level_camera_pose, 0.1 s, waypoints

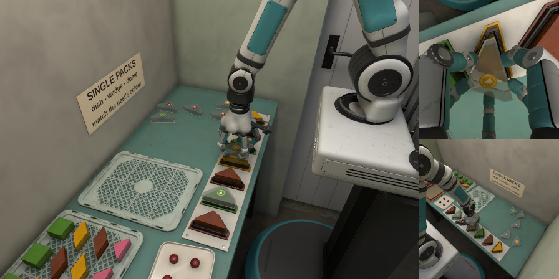R 86 596 705, 0 100 0, -100 0 3, 55, tips 0 -36 146, 34 -10 146, 21 29 146, -21 29 146, -34 -11 146. Base. Camera 662, 0 62 78, 100 0 0
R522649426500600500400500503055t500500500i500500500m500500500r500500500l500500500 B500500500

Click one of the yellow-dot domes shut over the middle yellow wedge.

R522650425500600500400500503041t500508498i487503495m492492497r508490495l510503497
